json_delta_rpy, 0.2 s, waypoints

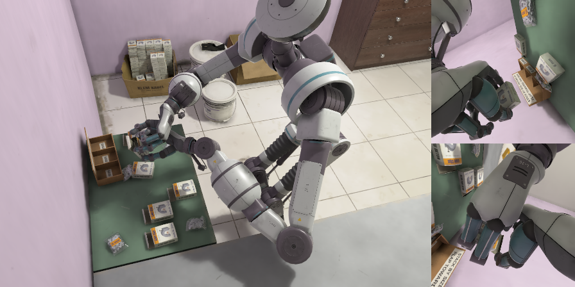R 694 34 1035, 96 -1 -26, 2 100 4, 44, tips 20 14 150, 22 102 152, 9 54 93. L 669 31 973, 99 0 -17, 0 100 0, 62, tips 21 -16 153, 30 -98 154, 6 -98 154. Base. Camera 727 979 2036, -23 -63 -74, -95 31 3

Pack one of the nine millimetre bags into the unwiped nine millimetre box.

{"right": {"position": {"x": -24.5, "y": -15.7, "z": 24.7}, "rotation": {"roll": -0.2, "pitch": -0.4, "yaw": -0.1}, "grip": 0.36, "thumb": {"thumb_x": -0.8, "thumb_y": 0.5, "thumb_z": 0.0}, "index": {"index_x": 0.1, "index_y": 0.1, "index_z": 0.0}, "middle": {"middle_x": 0.0, "middle_y": 0.1, "middle_z": -1.4}}, "left": {"position": {"x": -0.2, "y": -0.5, "z": 0.2}, "rotation": {"roll": -0.1, "pitch": 0.6, "yaw": 0.2}, "grip": 0.40, "thumb": {"thumb_x": 1.1, "thumb_y": -13.6, "thumb_z": -1.2}, "index": {"index_x": -0.1, "index_y": 7.7, "index_z": -0.9}, "middle": {"middle_x": 0.1, "middle_y": 4.8, "middle_z": -0.9}}, "base": {"forward": -0.2, "left": -0.2, "turn_left": 0.0}}
